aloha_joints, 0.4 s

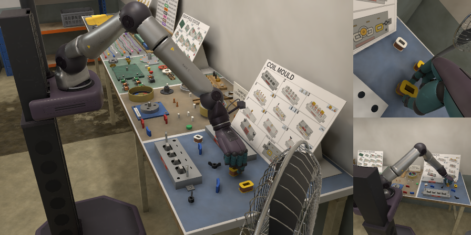R joints 46 61 4 73 -61 26 84, 500 -496 27, 0 0 -100, 21 -98 0, 11, tips 15 28 124, 15 65 125, 6 44 69, -10 40 61, -21 40 55. Torso joints 694. Base. Camera 46 -1335 706, 26 85 -46, 95 -32 -4
[0.807, 1.064, 0.063, 1.277, -1.060, 0.446, 1.468, 0.12, 0.015, 0.028, 0.124, 0.015, 0.065, 0.125, 0.006, 0.044, 0.069, -0.010, 0.040, 0.061, -0.021, 0.040, 0.055, 0.694, 0.000, 0.000, 0.000]

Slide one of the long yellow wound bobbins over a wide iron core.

[0.899, 0.868, 0.140, 1.495, -1.124, 0.336, 1.330, 0.00, 0.016, 0.041, 0.120, 0.017, 0.051, 0.121, 0.007, 0.044, 0.065, -0.009, 0.040, 0.058, -0.021, 0.041, 0.052, 0.694, 0.000, 0.000, 0.000]
